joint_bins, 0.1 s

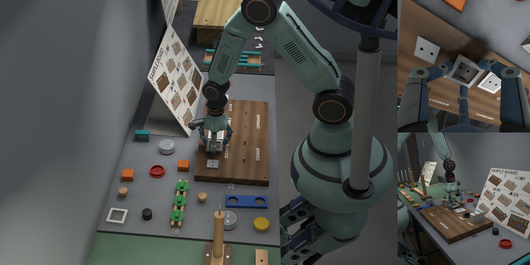R joints 13 27 129 8 16 70, 337 -85 809, -1 0 -100, -1 -100 0, 58, tips 0 -31 146, 34 20 146, -34 20 146. Torso joints 258. Base. Camera 263 1241 1982, 8 -76 -64, -99 -10 0

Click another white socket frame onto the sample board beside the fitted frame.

127 128 129 126 126 130 77 128 128 128 128 128 128 128 128 128 128 128 128 128
